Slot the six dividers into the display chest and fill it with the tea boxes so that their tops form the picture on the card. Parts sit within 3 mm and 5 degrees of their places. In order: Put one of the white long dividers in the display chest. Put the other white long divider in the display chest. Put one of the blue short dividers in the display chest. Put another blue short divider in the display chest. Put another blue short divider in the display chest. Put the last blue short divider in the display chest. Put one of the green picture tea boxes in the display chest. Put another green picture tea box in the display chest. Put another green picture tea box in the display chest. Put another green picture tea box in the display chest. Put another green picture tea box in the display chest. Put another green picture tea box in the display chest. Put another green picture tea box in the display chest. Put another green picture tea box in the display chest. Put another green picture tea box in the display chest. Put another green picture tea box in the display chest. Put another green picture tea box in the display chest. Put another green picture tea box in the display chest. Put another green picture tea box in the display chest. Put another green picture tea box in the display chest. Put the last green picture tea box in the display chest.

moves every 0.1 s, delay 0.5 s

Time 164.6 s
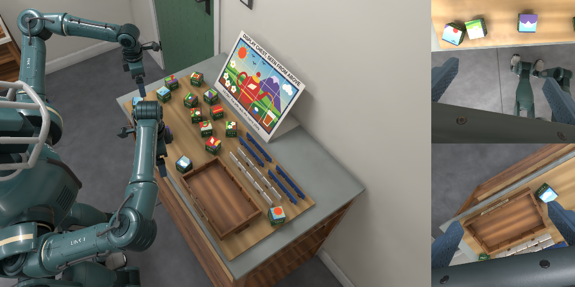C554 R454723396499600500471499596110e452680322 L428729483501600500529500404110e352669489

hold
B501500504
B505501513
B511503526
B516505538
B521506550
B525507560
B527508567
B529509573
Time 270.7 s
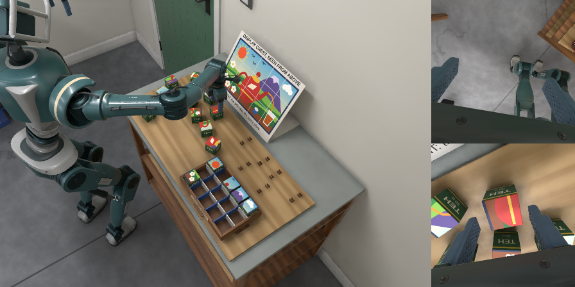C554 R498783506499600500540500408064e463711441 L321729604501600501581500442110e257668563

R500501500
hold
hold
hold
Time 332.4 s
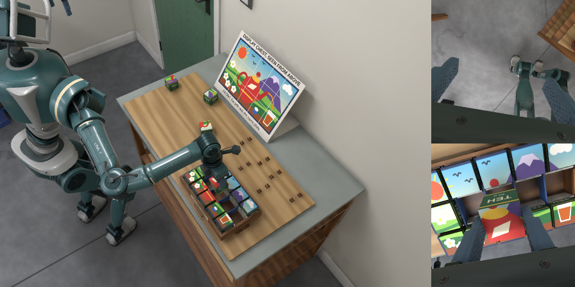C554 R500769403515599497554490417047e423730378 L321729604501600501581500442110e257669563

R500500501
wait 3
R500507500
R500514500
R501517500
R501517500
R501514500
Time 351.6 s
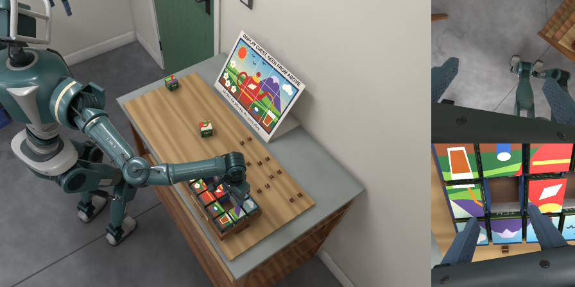C554 R512778395501600500429501571064e437732388 L321729604501600501581500442110e257669563

R481500563501478501500e519476514
R481500564501478500500e522470518
R481502564501479500500
R481505564500478501500
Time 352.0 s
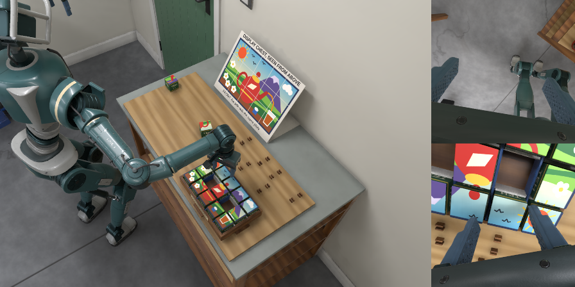C554 R504778423501600500410501544064e437732389 L321729604501600501581500442110e257669563

R484506560500479501500
R485508553501482501500
R488507540501486500500
R493505524501492500500
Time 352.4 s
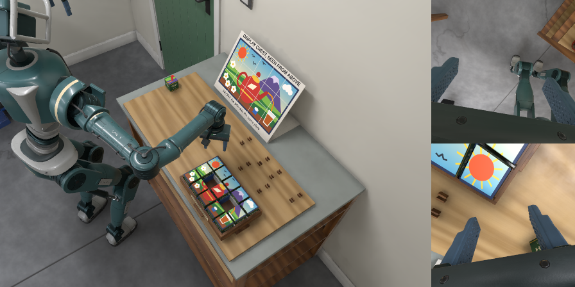C554 R496778450501600500401501513064e445722394 L321729604501600501581500442110e257669563

R497503511
R500501504501499500500
hold
hold
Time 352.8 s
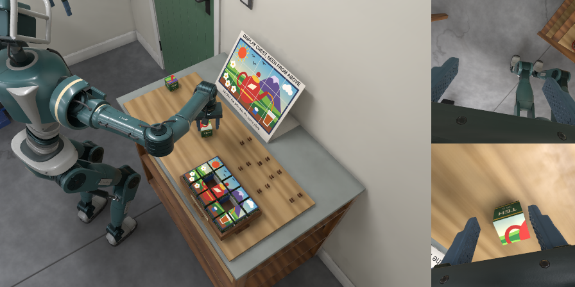C554 R488781475500600500401500483064e455712409 L321729604501600501581500442110e257669563

hold
R500504499
R500508499
R500510500
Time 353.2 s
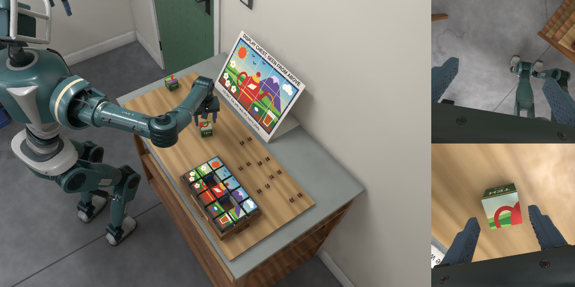C554 R486782482500600500403500476064e457711414 L321729604501600501581500442110e257669563

R500509501
R500507500
R500504500500500500479
hold
hold
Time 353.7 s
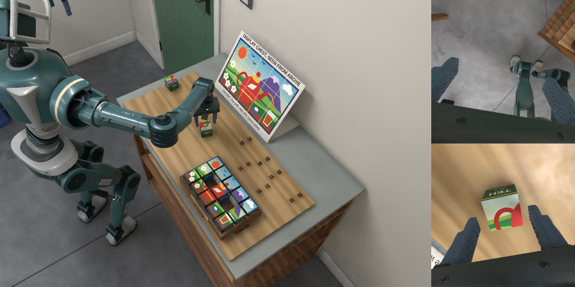C554 R486784481500600501403500476064e457711414 L321729604501600501581500442110e257669563

hold
hold
hold
R500498500
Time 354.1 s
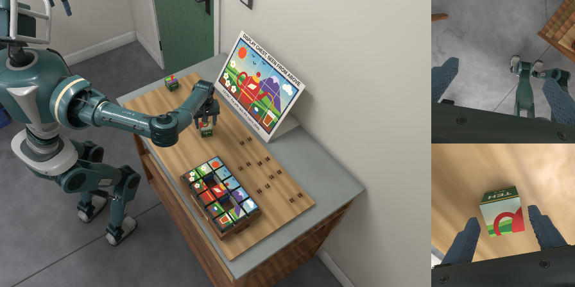C554 R486787482500600501403500476059e458711415 L321729604501600501581500442110e257669563

R500492499
R500483497500497500500
R501468487500489499500
R502456475499480499500
R503460461498469498500
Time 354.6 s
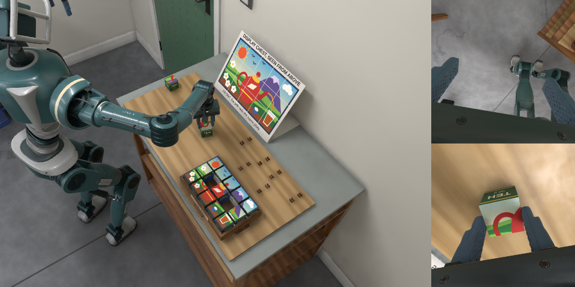C554 R486787482500600500403500476047e458711415 L321729604501600501581500442110e257669563

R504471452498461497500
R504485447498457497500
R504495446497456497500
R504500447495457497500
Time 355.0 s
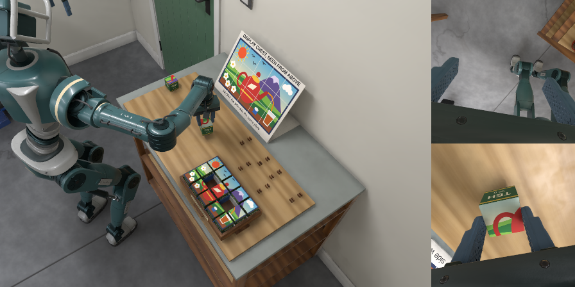C554 R487777478501600501406501465047e456712411 L321729604501600500581500442110e257669563

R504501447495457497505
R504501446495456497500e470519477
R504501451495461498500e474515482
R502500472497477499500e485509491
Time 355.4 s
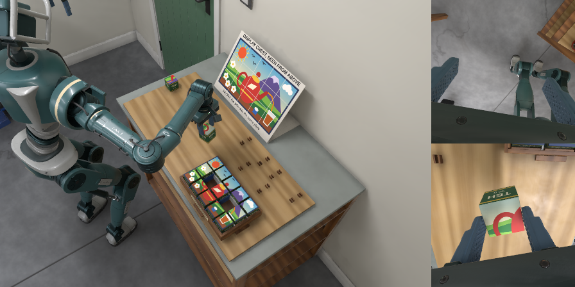C554 R488766457505600500441503419048e447719396 L321729604501600500581500442110e257669563

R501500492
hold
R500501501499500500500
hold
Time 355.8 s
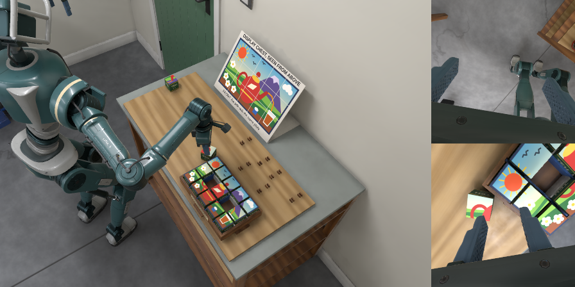C554 R490766434511599499501498400043e434728385 L321729604501600500581500442110e257669563

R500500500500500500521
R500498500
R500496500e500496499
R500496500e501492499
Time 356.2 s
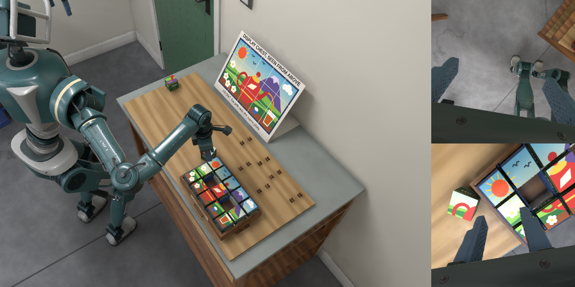C554 R491766430511599498514496401043e430730382 L321729604501600501581500442110e257669563

R501497501500501500500e501493499
R500500507501506501500
R499503514502513502500
R499514525503522504500
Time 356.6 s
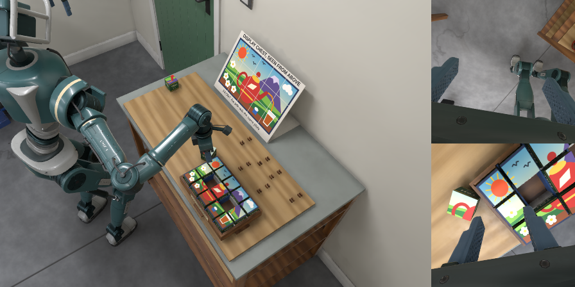C554 R491765430511599498514496401056e430730382 L321729604501600501581500442110e257669563

R499525535503530505500
R499533535503531506500
R499535530502528505500
R499527520501519503500
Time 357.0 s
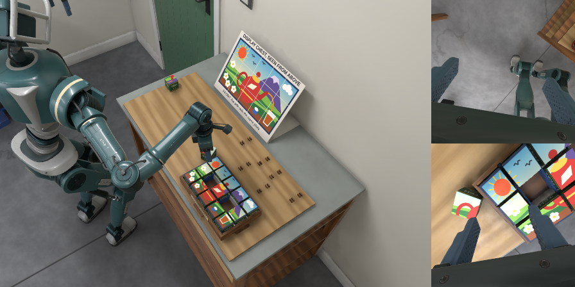C554 R491765432510599498508497400064e431727382 L321729604501600501581500442110e257669563

R499515510501509501500
R499506504501504500500
hold
hold
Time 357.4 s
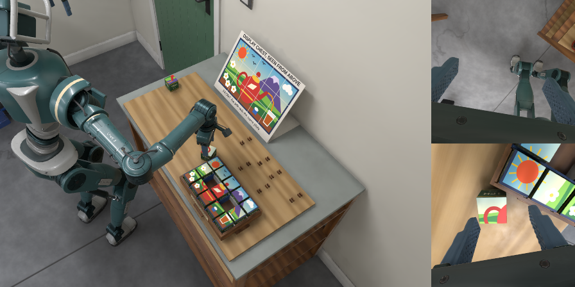C554 R490776445502600500467500406064e439723388 L321729604501600501581500442110e257669563

R501504500
R501507499
R500509499
R500509500
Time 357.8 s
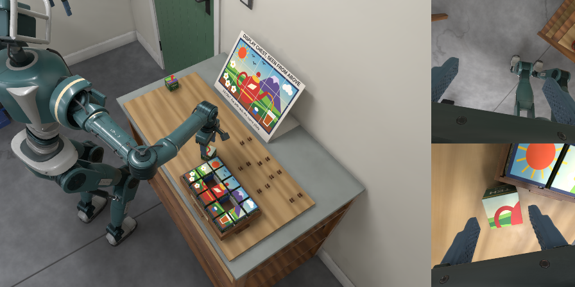C554 R490782450500600500454500411064e442721391 L321729604501600501581500442110e257669563

R501507500
R500504500500501501479
R500502500
R500501500500500500500
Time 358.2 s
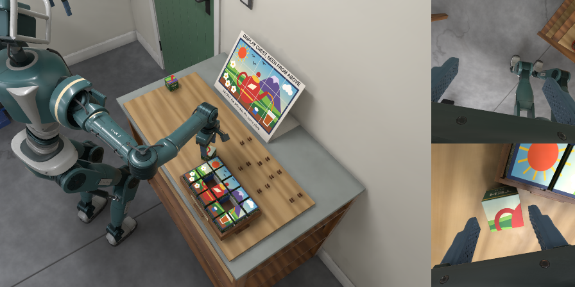C554 R490784450500600500454500411064e442721392 L321729604501600501581500442110e257669563

R500500500
hold
hold
R500498500e499505500
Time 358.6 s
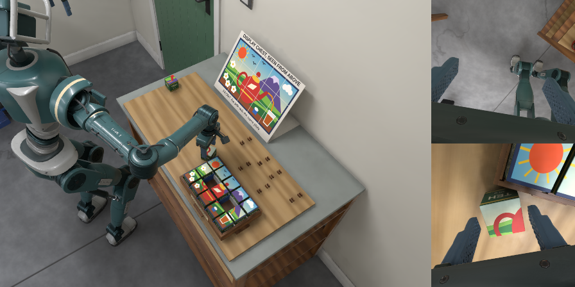C554 R490787450499600500453500412058e443721392 L321729604501600501581500442110e257669563

R500490500
R500480501
R500465500
R500453499500499500500
R500458494500495499500
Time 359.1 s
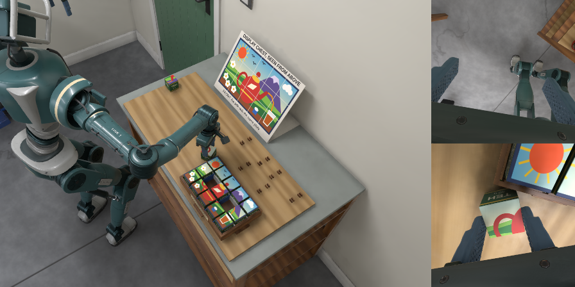C554 R490787450500600500454500411047e443720392 L321729604501600501581500442110e257669563

R501470487499488498500
R502485471498475497500e486511488
R502496457497464496500e477515481
R502502450497457495500e471515478
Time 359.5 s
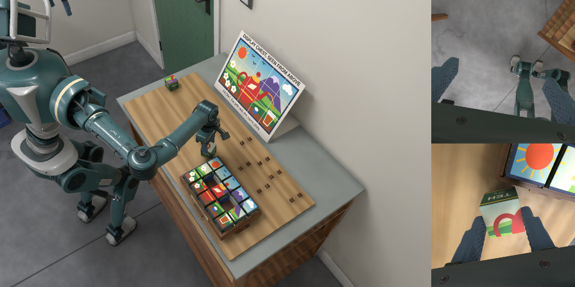C554 R490778450500600500454500411047e442722391 L321729604501600501581500442110e257669563

R503504449495455494500e469514479
R503506453495459495500e470512482
R502508459495465496500e475506486
R501507473496477497500e483503491
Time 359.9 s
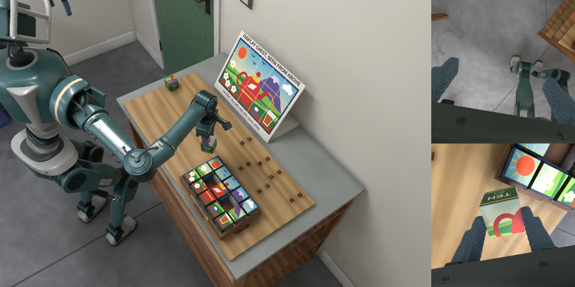C554 R491765443503600500472500404047e439724389 L321729604501600500581500442110e257669563

R501505487497488498500
R501502496499495499500
R500501499
hold
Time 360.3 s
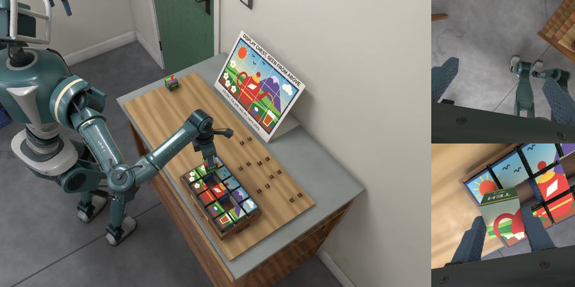C554 R492766422512599498534494406047e426730380 L321729604501600501581500442110e257669563

hold
hold
hold
hold
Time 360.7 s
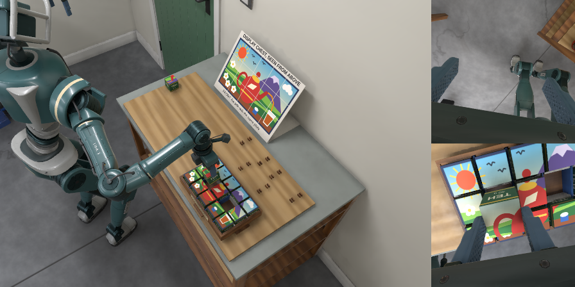C554 R492768414515599497555489417047e421731377 L321729604501600501581500442110e257669563

R500500501
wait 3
R500504500499500500500
R501510500
R502513500
R502514500
R501512500
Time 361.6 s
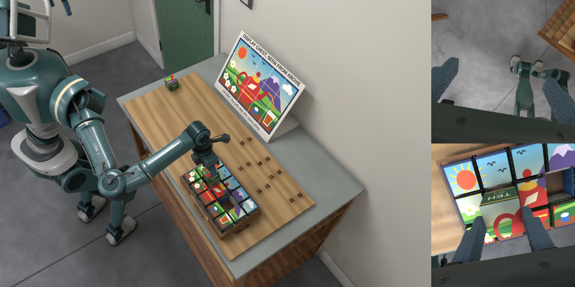C554 R492768414515599497555489417047e421731377 L321729604501600501581500442110e257669563

R499509500
R497505501500500500500
R495502501500500501500e498504500
R497503500500500502500
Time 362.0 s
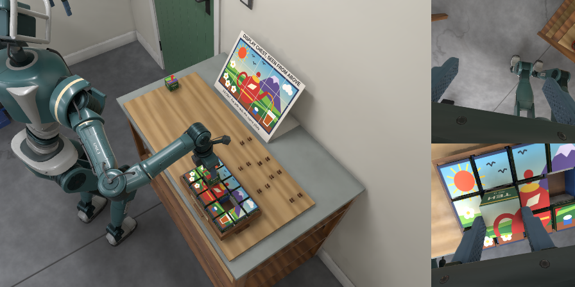C554 R492772414515599496555489417047e421730377 L321729604501600501581500442110e257669563

R500506500501500504500
R503510500501500507500
R505512500502500509500
R505511499502500508500
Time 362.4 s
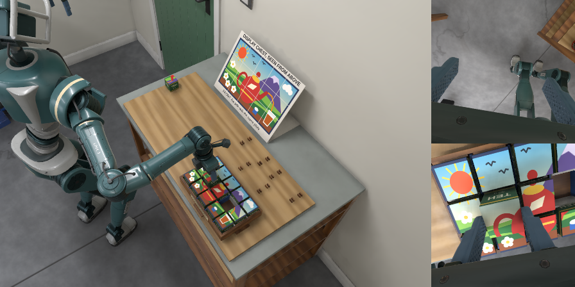C554 R492776414515599496555489417047e420731377 L321729604501600501581500442110e257669563

R504507499502500506500
R502506500
R501505500500500501500
R500503500
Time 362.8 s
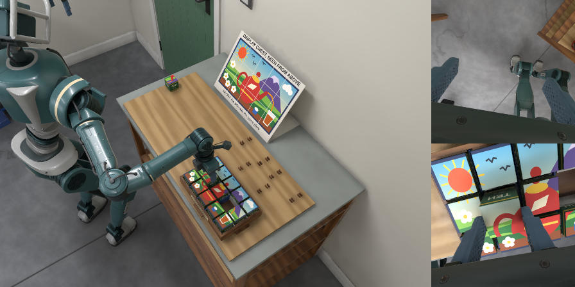C554 R492779414509600497555492417047e422731378 L321729604501600501581500442110e257669563

R500501500
hold
hold
R500500500500500500510
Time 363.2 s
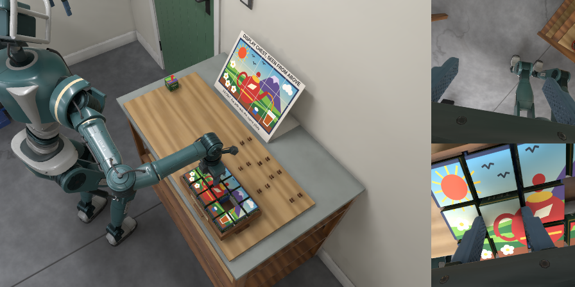C554 R494783414500600500555500417047e427729380 L321729604501600501581500442110e257669563

R500500500500500500508
hold
hold
R500499500
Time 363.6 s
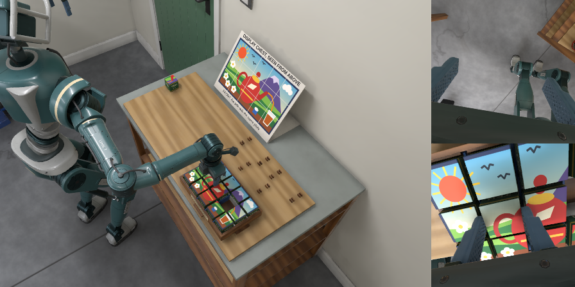C554 R494783414499600499555500417047e427729380 L321729604501600501581500442110e257669563

R499494501
R498489504500500500509
R494489516e503501502
R489491531e506501504
R484495546e511498507
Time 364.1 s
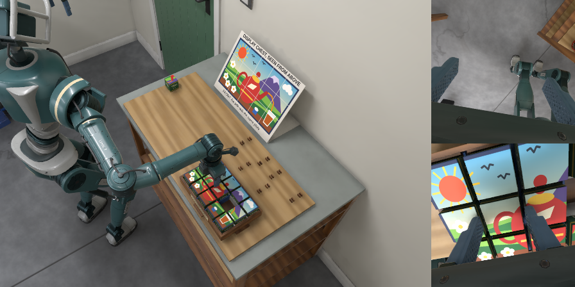C554 R494783414499600499555500417055e427729380 L321729604501600501581500442110e257669563

R480498556500499500500e516494510
R479500560e521491514
R478500560e524490518
R478499560e527486522
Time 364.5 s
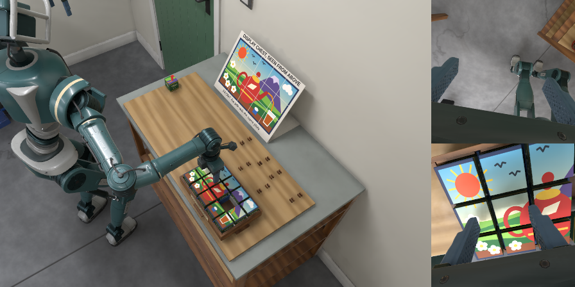C554 R492779419499600499555500417064e427729380 L321729604501600501581500442110e257669563

R478499561e531482529
R478500561
R479500561501499500500
R479500560
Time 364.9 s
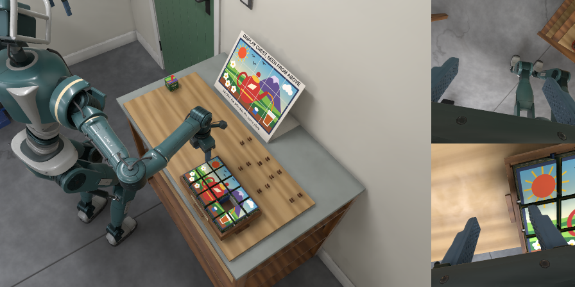C554 R483779443500600499556499417064e434727384 L321729604501600501581500442110e257669563

R478500561
R479500561
R479499561e518477559
R479499562501499500500
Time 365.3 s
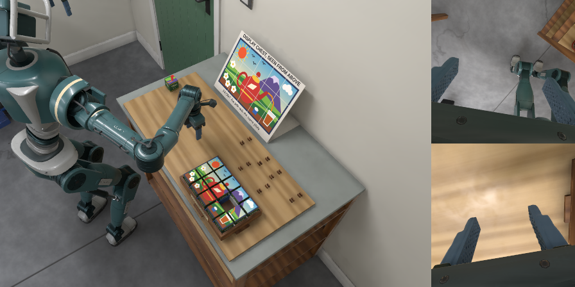C554 R474779469500600499556499417064e447719397 L321729604501600501581500442110e257669563

R480499561
R479500561
R479500561
R479503561
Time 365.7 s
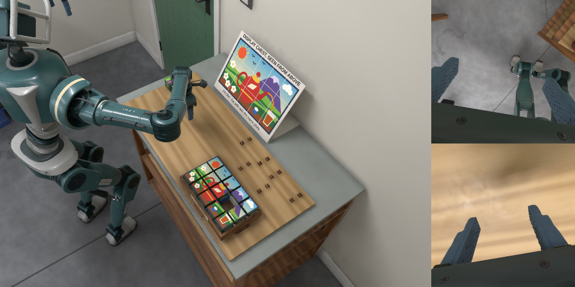C554 R464779495499600499557500418064e459709418 L321729604501600501581500442110e257669563

R479505560501499499500
R481506554
R484506546
R491505530e488504528
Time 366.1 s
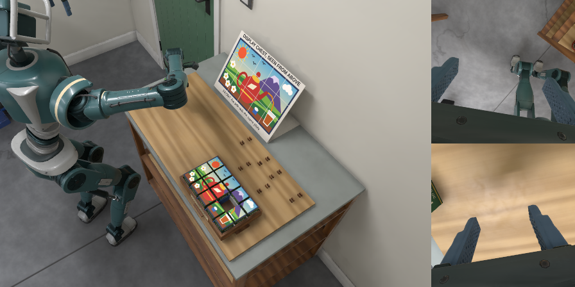C554 R455779521499600499558500418064e462703446 L321729604501600501581500442110e257669563

R496503516e493500514
R500501506
hold
hold
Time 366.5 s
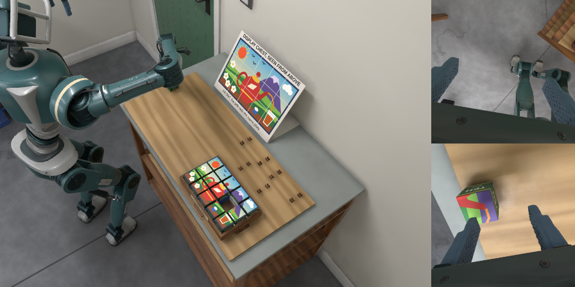C554 R445781546500600499558500419064e457704472 L321729604501600501581500442110e257669563

R500500500
R500501500
R500504500
R500507499
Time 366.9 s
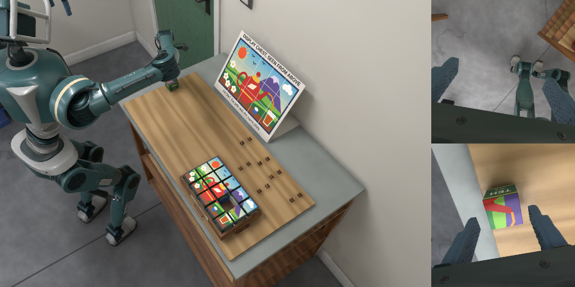C554 R443782552500600500558500419064e454705481 L321729604501600501581500442110e257669563

R500509499
R500510500
R500507500
R500504500500501500479
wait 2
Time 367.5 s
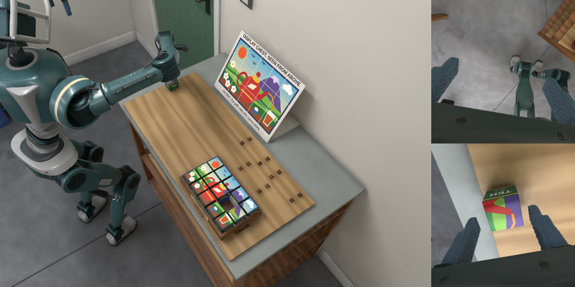C554 R443784552500600500558500419064e454706481 L321729604501600501581500442110e257669563

hold
hold
hold
R500499500
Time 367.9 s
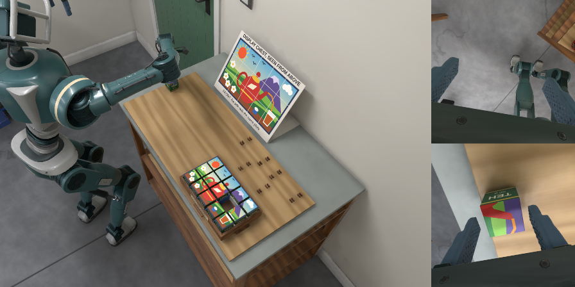C554 R443787552500600500558500418062e454707481 L321729604501600501581500442110e257669563

R500492500
R501482497500499500500
R506467486500496500500
R511457472500492500500
R516459458500488499500
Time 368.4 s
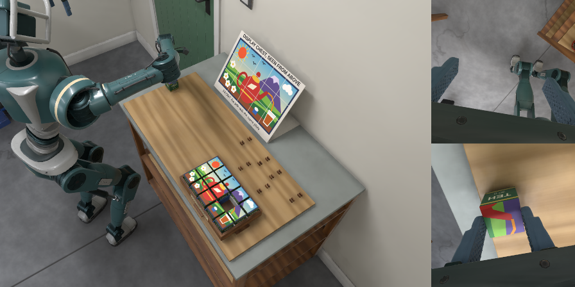C554 R443787552500600500558500418047e454707481 L321729604501600501581500442110e257669563

R520470447499486499500
R522484443499485499500
R523495441499484499500e507500441
R523500442498484499500
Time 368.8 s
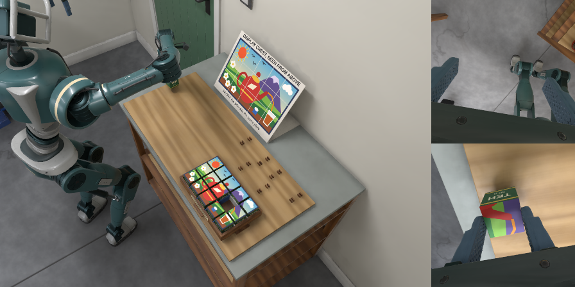C554 R445777548500600500561500421047e455703477 L321729604501600500581500442110e257669563

R523500441498484498500
R523501441498484498500
R523501442498484499500
R522501442498484499500
